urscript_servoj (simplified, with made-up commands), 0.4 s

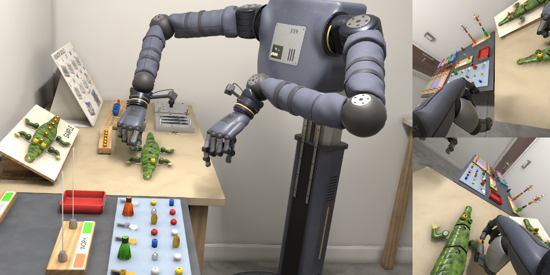R joints 76 57 -111 103 61 -22 16, 505 -203 41, 3 3 -100, 70 71 4, 2, tips 18 34 106, 18 57 108, 6 45 62, -10 43 56, -22 41 51. L joints 57 40 -87 130 22 -91 88, 420 99 103, 0 0 -100, -100 0 0, 34, tips 15 -13 124, 15 -80 125, 6 -43 74, -10 -41 66, -21 -39 60. Torso joints 793. Base. Camera 1177 1019 527, -58 -76 -29, -80 59 9
right: servoj([1.3229, 0.9974, -1.9313, 1.8049, 1.0663, -0.3857, 0.2871])
right: rq_move(250)
right: set_thumb([0.018, 0.034, 0.106])
right: set_index([0.018, 0.057, 0.108])
right: set_middle([0.006, 0.045, 0.062])
right: set_ring([-0.010, 0.043, 0.056])
right: set_little([-0.022, 0.041, 0.051])
left: servoj([0.9903, 0.7062, -1.5223, 2.2720, 0.3774, -1.5811, 1.5358])
left: rq_move(165)
left: set_thumb([0.015, -0.013, 0.124])
left: set_index([0.015, -0.080, 0.125])
left: set_middle([0.006, -0.043, 0.074])
left: set_ring([-0.010, -0.041, 0.066])
left: set_little([-0.021, -0.039, 0.060])
set_torso([0.793])
set_base([0.000, 0.000, 0.0000])

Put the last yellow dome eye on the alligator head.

right: servoj([1.4046, 0.8281, -2.0130, 1.7143, 1.4231, -0.3515, -0.0989])
right: rq_move(255)
right: set_thumb([0.018, 0.039, 0.104])
right: set_index([0.020, 0.051, 0.105])
right: set_ring([-0.010, 0.043, 0.055])
right: set_little([-0.021, 0.041, 0.051])
left: servoj([0.9911, 0.7045, -1.5218, 2.2731, 0.3781, -1.5840, 1.5363])
left: set_thumb([0.015, -0.012, 0.124])
left: set_middle([0.006, -0.044, 0.073])
left: set_little([-0.022, -0.039, 0.059])
